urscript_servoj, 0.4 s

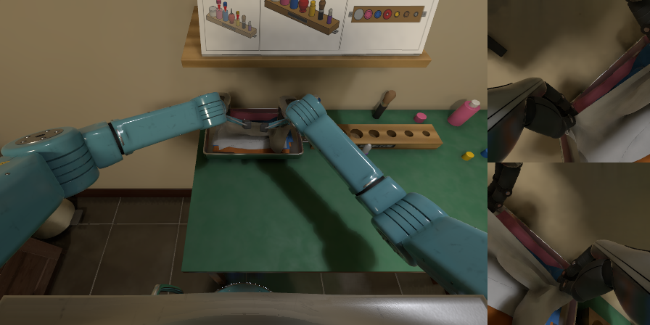R joints 40 11 -39 79 -1 -62 41, 621 -120 829, 18 0 -98, 98 -2 18, 0, tips 14 43 123, 22 49 125, 5 52 124. L joints 66 14 -82 69 17 -57 73, 634 59 830, 18 0 -98, -98 2 -18, 0, tips 14 -49 120, 22 -56 126, 4 -57 125. Torso joints 318. Base. Head 0 57. Camera 134 0 1360, 54 0 -84, 0 -100 0
servoj([0.7065, 0.1926, -0.6735, 1.3722, -0.0109, -1.0772, 0.7156]) # right
rq_move(255) # right
set_thumb([0.014, 0.043, 0.123]) # right
set_index([0.022, 0.049, 0.125]) # right
set_middle([0.005, 0.052, 0.124]) # right
servoj([1.1540, 0.2428, -1.4391, 1.2010, 0.2885, -0.9932, 1.2680]) # left
rq_move(255) # left
set_thumb([0.014, -0.049, 0.120]) # left
set_index([0.022, -0.056, 0.126]) # left
set_middle([0.004, -0.057, 0.125]) # left
set_torso([0.318])
set_base([0.000, 0.000, 0.0000])
set_head([-0.0012, 1.0003])

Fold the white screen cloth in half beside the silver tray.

servoj([0.7658, 0.1506, -0.6716, 1.2127, 0.0153, -1.0097, 0.6915]) # right
set_thumb([0.020, 0.073, 0.107]) # right
set_index([0.017, 0.024, 0.112]) # right
set_middle([0.005, 0.042, 0.119]) # right
servoj([1.1560, 0.1898, -1.4335, 1.0628, 0.3325, -0.9204, 1.2148]) # left
set_thumb([0.019, -0.072, 0.107]) # left
set_index([0.019, -0.030, 0.113]) # left
set_middle([0.005, -0.046, 0.119]) # left
